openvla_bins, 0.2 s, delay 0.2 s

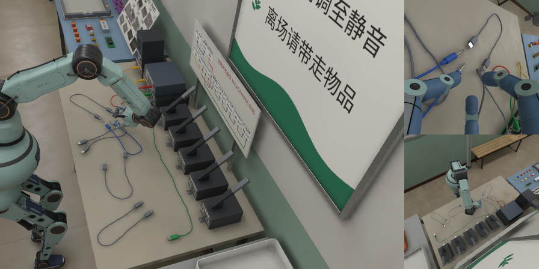R -380 -78 1873, -66 -1 75, 42 -84 35, 32, tips 0 -24 147, 21 12 146, -21 12 147. Base. Camera 1358, 13 -72 -69

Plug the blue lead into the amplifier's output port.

126 132 132 128 128 128 58 128 128 128 128 128 128 128 128 128 128 128 128
